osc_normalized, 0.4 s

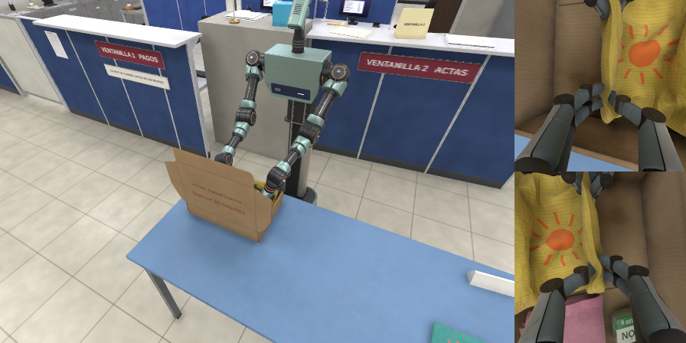R 658 -63 67, 24 40 -89, 97 -5 24, 0, tips 0 -12 144, 12 4 147, -12 7 145. L 658 64 66, 25 -30 -92, -97 -4 -25, 1, tips 0 17 144, 12 -2 147, -12 0 145. Base. Camera 1430 478 1122, -65 -35 -67, -46 89 -2

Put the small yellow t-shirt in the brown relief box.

[0.002, 0.001, -0.002, 0.000, 0.000, 0.000, 1.00, 0.000, 0.000, 0.000, 0.000, 0.000, 0.000, 0.000, 0.000, 0.000, 0.002, 0.000, -0.001, 0.000, 0.000, 0.000, 1.00, 0.000, 0.000, 0.000, 0.000, 0.000, 0.000, 0.000, 0.000, 0.000, 0.180, 0.006, 0.000]
